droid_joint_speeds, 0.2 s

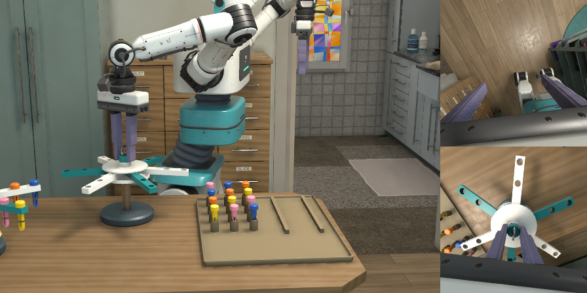R joints 135 41 61 112 61 75 -49, -66 -583 168, 0 0 -100, -94 33 0, 29. L joints 139 48 -101 117 130 -98 69, 320 190 292, 0 0 -100, 0 -100 0, 128. Torso joints 356. Base. Camera 495 -2139 620, -19 95 -25, 98 20 0

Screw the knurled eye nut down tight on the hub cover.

[-0.34, 0.14, 0.03, -0.01, 0.22, 0.27, 1.83, 1.00, 0.00, 0.00, 0.00, 0.00, 0.00, 0.00, 0.00, 0.00, 0.000, 0.000, 0.000, 0.00]
